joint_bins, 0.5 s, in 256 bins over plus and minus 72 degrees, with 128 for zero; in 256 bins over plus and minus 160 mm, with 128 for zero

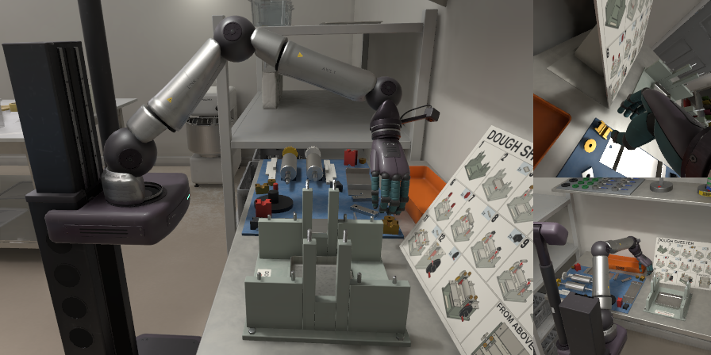R joints -21 47 -29 68 -10 68 91, 646 -34 88, -1 12 -99, 6 -99 -13, 35, tips 15 22 124, 21 72 126, 4 72 125, -13 72 121, -28 74 109. Torso joints 574. Base. Camera 450 -843 439, -9 94 -34, 100 8 -2

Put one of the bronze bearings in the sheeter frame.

127 134 127 124 130 131 137 94 128 128 128 128 128 128 128 128 128 128 128 128 128 128 128 128 128 128 128
